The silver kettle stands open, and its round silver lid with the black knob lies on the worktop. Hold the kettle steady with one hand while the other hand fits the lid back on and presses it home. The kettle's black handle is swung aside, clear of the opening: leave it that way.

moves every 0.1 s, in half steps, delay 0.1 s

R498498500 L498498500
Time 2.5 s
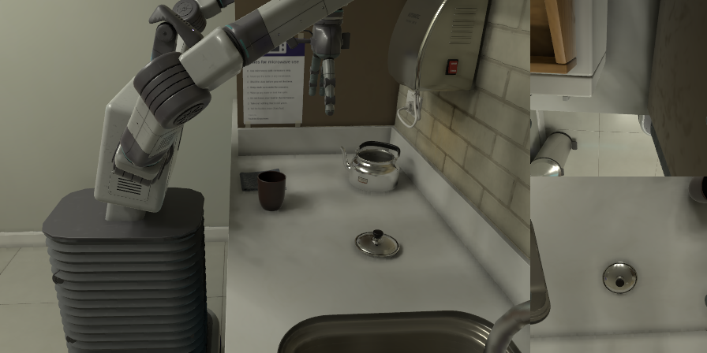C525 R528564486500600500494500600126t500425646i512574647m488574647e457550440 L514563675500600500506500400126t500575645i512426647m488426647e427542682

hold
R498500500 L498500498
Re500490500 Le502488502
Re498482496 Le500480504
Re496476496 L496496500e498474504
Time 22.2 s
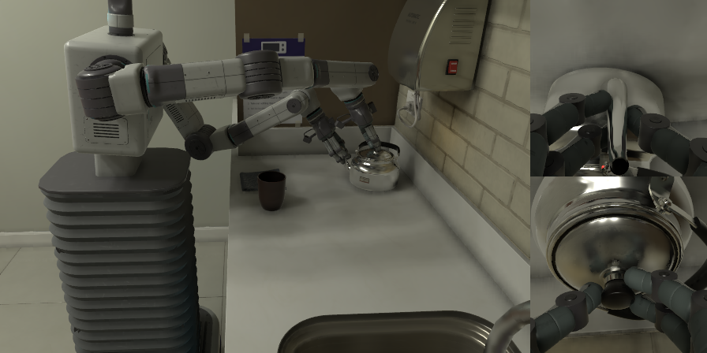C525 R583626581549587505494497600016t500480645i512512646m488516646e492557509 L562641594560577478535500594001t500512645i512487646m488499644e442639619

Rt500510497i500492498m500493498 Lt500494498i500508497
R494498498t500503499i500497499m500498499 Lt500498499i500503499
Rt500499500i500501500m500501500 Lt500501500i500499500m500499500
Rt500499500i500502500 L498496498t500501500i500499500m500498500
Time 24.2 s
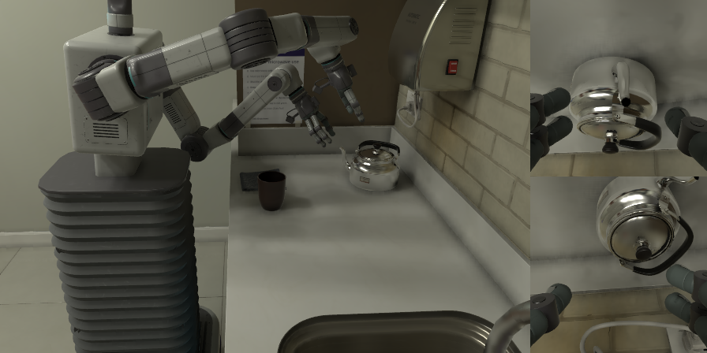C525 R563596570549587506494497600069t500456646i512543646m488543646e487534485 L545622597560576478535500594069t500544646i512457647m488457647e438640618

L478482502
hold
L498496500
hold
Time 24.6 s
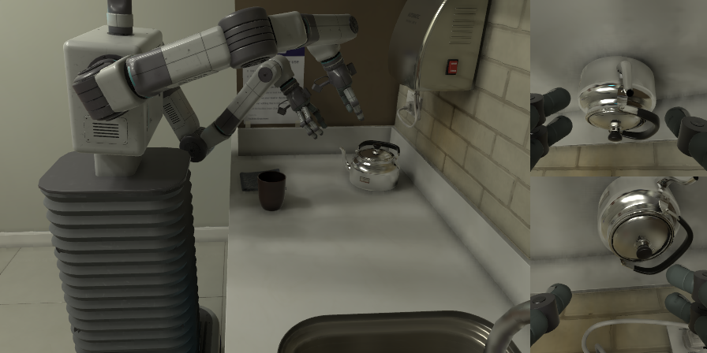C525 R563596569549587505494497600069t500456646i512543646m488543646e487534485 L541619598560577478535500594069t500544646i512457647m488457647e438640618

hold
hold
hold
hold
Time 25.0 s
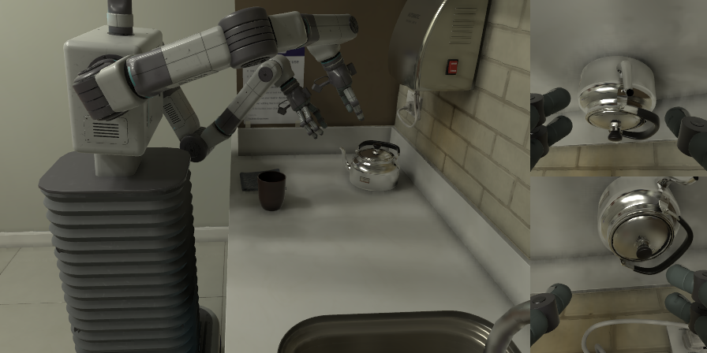C525 R563596569549587505494497600069t500456646i512543646m488543646e487534485 L541619598560577478535500594069t500544646i512457647m488457647e438640618

hold
hold
hold
hold
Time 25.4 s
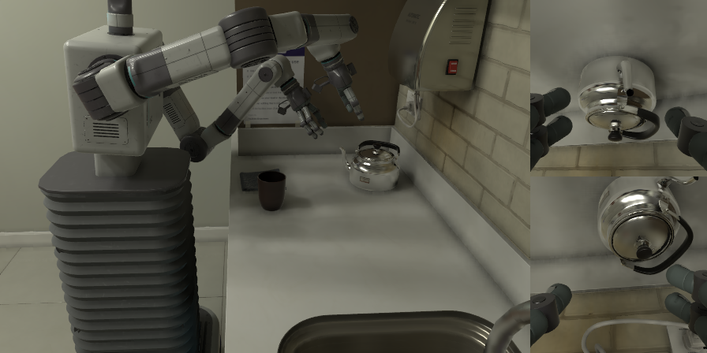C525 R563596569549587505494497600069t500456646i512543646m488543646e487534485 L541619598560577478535500594069t500544646i512457647m488457647e438640618

done
